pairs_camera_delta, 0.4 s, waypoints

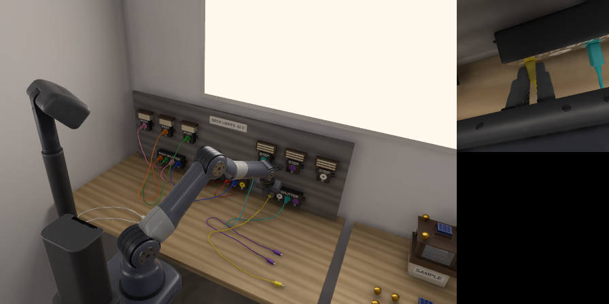R 200 202 1637, 18 57 80, 89 25 -38, 12. Base. Camera 1037, 4 -87 -49

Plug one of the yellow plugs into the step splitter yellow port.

position x=-1 y=+0 z=-2 rotation rx=+0.0 ry=+0.2 rz=+0.2 grip=+15
